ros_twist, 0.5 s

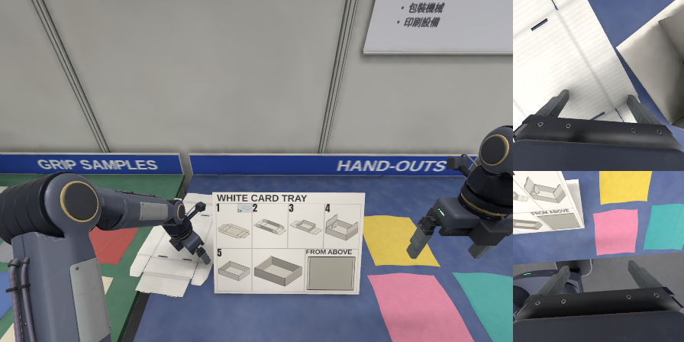R 329 -360 1113, 0 0 -100, 0 -100 0, 110. L 536 203 817, 16 -15 -98, -68 -73 0, 110. Base. Camera 59 -1 1510, 80 0 -61, 0 -100 0

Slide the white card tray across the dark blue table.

right_twist: {linear: {x: 0.000, y: 0.000, z: 0.000}, angular: {x: 0.00, y: 0.00, z: 0.00}}
right_gripper: {position: 0.110}
left_twist: {linear: {x: -0.009, y: 0.000, z: -0.001}, angular: {x: 0.02, y: -0.01, z: 0.00}}
left_gripper: {position: 0.110}
cmd_vel: {linear: {x: 0.000, y: 0.000}, angular: {z: 0.000}}
